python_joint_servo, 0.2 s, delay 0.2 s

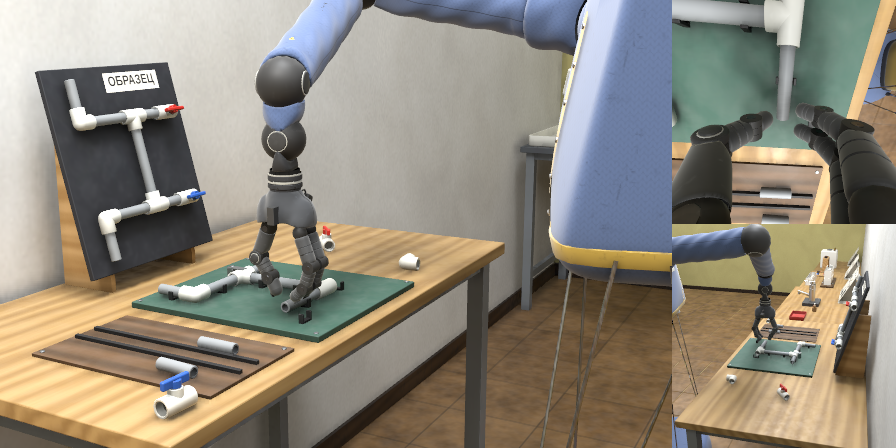R joints 103 24 -118 118 -65 0 15, 627 -61 56, 0 -1 -100, -97 25 0, 28, tips 0 -26 176, 15 25 178, -15 25 178. Torso joints 760. Base. Camera 130 1412 514, 26 -94 -22, -96 -26 -1
arm.servo_j([1.799, 0.426, -2.067, 2.054, -1.135, 0.004, 0.256])
arm.gripper.move(0.028)
arm.move_thumb(0.000, -0.026, 0.176)
arm.move_index(0.015, 0.025, 0.178)
arm.move_middle(-0.015, 0.025, 0.178)
torso.move(0.760)
base.move(0.000, 0.000, 0.000)

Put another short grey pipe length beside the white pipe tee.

arm.servo_j([1.780, 0.282, -1.986, 1.948, -1.183, 0.059, 0.615])
arm.move_index(0.015, 0.024, 0.178)
